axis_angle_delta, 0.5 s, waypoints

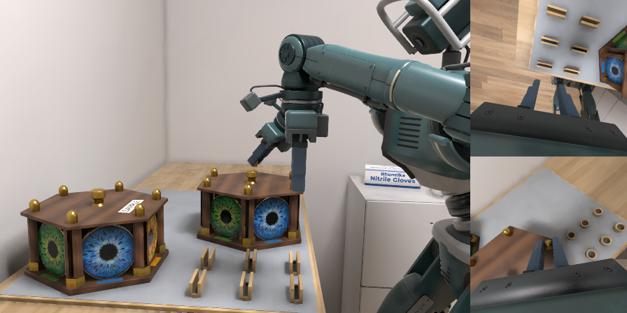R 452 -138 168, 56 -37 -74, -56 -83 0, 17. L 386 288 206, 0 0 -100, -6 -100 0, 36. Base. Camera 467 1045 373, 3 -99 -17, -100 -4 1

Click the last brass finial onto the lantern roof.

right position: -0.1 0.0 -0.4; rotation: 0.75 0.39 0.53 0.1; gripper: 0.0
left position: 0.0 0.0 0.0
base: 0.0 0.0 0.0
